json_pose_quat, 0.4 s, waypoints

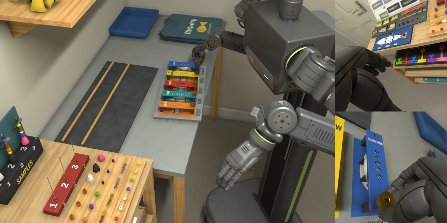R 143 -539 889, 1 1 -100, 53 -85 0, 11, tips 13 23 104, 13 56 105, 5 38 53, -9 36 47, -18 35 42. L 380 390 1194, 0 0 -100, -99 -17 0, 81, tips 13 10 103, 18 -89 104, 3 -90 105, -11 -90 102, -24 -88 86. Base. Camera 698 927 1963, -19 -72 -67, -96 27 -2
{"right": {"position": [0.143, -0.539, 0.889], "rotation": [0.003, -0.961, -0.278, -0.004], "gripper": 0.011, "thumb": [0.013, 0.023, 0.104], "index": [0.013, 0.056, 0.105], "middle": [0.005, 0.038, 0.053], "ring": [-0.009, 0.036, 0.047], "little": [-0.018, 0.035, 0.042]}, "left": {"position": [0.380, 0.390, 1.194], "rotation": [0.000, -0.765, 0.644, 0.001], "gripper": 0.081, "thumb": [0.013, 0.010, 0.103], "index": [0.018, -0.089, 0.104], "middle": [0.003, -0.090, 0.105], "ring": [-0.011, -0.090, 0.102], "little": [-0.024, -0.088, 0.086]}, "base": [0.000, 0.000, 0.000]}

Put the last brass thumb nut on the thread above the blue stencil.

{"right": {"position": [0.144, -0.540, 0.889], "rotation": [0.006, -0.816, -0.578, 0.000], "gripper": 0.017, "thumb": [0.013, 0.018, 0.105], "index": [0.013, 0.062, 0.105], "ring": [-0.008, 0.034, 0.048], "little": [-0.018, 0.034, 0.043]}, "left": {"position": [0.379, 0.390, 1.194], "rotation": [0.001, -0.765, 0.644, 0.002]}, "base": [0.000, 0.001, -0.001]}
